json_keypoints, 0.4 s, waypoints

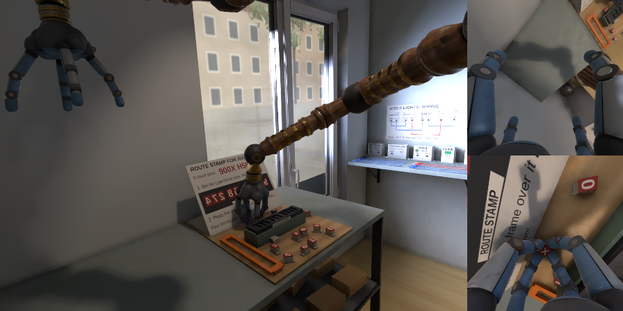R 761 -209 38, 18 0 -98, -91 37 -17, 15, tips 0 -17 179, 22 1 179, 0 17 178, -20 1 179. L 763 340 534, 0 0 -100, 0 -100 0, 195, tips 0 110 179, 110 0 179, 0 -110 179, -110 0 179. Base. Camera 43 412 483, 78 -60 -18, -62 -78 -8
{"right": {"points": [739.6, -208.9, 156.0, 777.3, -215.8, 40.9, 745.3, -203.0, 35.0], "thumb": [0.0, -17.2, 178.7], "index": [21.9, 0.7, 178.8], "middle": [-0.4, 17.4, 178.5], "ring": [-20.3, 0.8, 178.6]}, "left": {"points": [763.4, 339.9, 654.2, 763.1, 232.4, 534.0, 763.1, 447.8, 534.3], "thumb": [0.0, 109.7, 178.9], "index": [109.8, 0.0, 178.8], "middle": [0.0, -109.8, 178.8], "ring": [-109.8, 0.0, 178.8]}, "base": [0.0, 0.0, 0.000]}

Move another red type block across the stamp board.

{"right": {"points": [740.3, -210.6, 168.6, 770.6, -213.8, 52.1, 752.2, -206.5, 48.8], "thumb": [0.0, -13.4, 177.1], "index": [17.1, 0.3, 176.5], "middle": [-0.4, 14.1, 176.4], "ring": [-15.4, 0.4, 176.3]}, "left": {"points": [763.3, 339.7, 654.5, 763.2, 232.1, 534.5, 763.2, 447.5, 534.6]}, "base": [0.3, 0.3, 0.001]}
